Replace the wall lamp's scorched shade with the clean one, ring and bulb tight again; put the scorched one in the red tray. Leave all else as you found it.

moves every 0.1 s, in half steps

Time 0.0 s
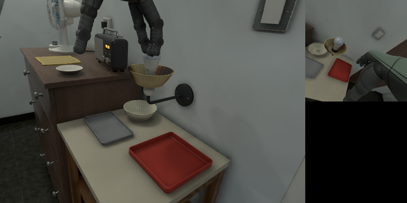C524 R483515346500600500590500543115t519487648i527625649m505626650r484626645e408527322

hold
hold
Ri501500500m501500500r500488501
Ri502500500m502500500r500451492
Ri503500500m502500500r502431465
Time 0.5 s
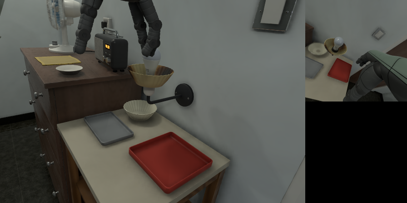C524 R483514346500600500590500543115t519487648i529625649m507626650r483589642e408527322

Rm502500500r503443438
Rr504475447
Rr501495472
hold
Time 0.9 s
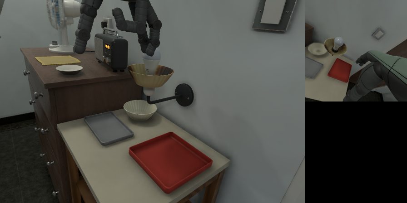C524 R483514346500600500590500543115t519487647i530625649m508626650r487549582e408527322

Ri500499500
R506500515502504497500t500504501i500494501m500496500
R513498537502510492500t500507501i500491501m500493500
R522498563500518496500t500509501i500489500m500490500
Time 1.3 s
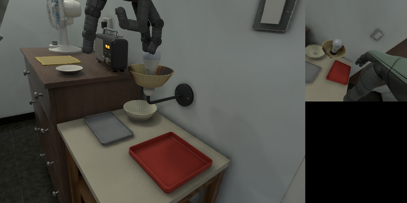C524 R484514349503600501592497539110t520491648i530618650m508622650r487548580e407527324

R532496587498524503500t500510500i500490500m500490500
R539496598499526506500t500510500i500490500m500490500
R542496601500528504500t500510500i500495500m500490500
R540496600500528500500t500505500i500496500m500495500
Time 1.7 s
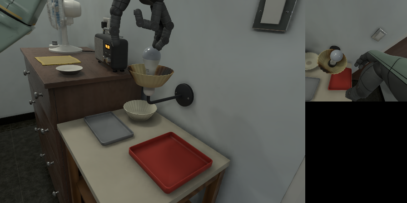C524 R493514373499600500598501518082t520505649i530606650m508607650r487548580e412522338

R537494601499528497500t500505500m500495500
R535496597499528497500i500498500m500498500r500500499
R535496593501526498500t500511500i500495500m500495500r500500497
R530496577501520498500t500501500i501500500m500499500r500501500
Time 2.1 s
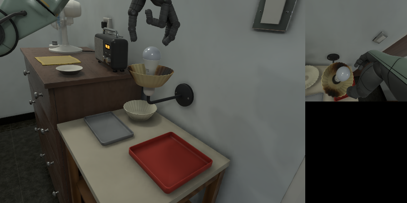C524 R499513391499600500600501499074t520510649i530603650m508604650r487548579e416513353

R522498551501514498500r500500501
R512498527501508498500i500502500
R505498512501504498500
R502500505
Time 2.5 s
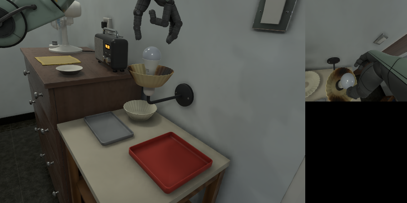C524 R502512400500600500600500492075t520509649i531604650m508603650r487548580e418509359

hold
R500500500
hold
hold
R500512500t500502500i500497500m500497500
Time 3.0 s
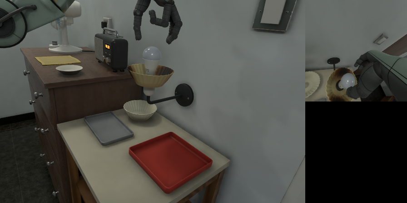C524 R503512400500600500600500492075t520509649i531604650m508603650r487548580e417509359

R500528500t500504500i500499500m500498500r500500499
R500544500t500512500i500495500m500495500r500500497
R500552500t500501500i501500500m500499500r499500500
R498550499t500504500i500496500m500496500r500501500
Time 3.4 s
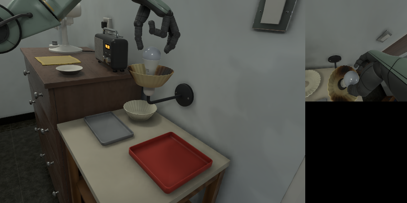C524 R503519400500600500600500492064t520516649i531600650m508600650r487548578e414512357

R500536500t500499500i500499500m500498500r500500502
R500522500t500504500i500495500m500495500
Rt500499500i500493500m500495500
Ri500490500m500495500
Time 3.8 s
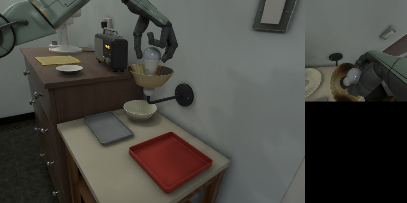C524 R502527400500600500600500492060t520516649i531595650m508595650r487548580e413515355

Ri500495500m500495500
Rt500502500i500499500m500499500
Rt500511499i499496499m500496499r500500498
Rt501520498i499492499m500493498r500500496
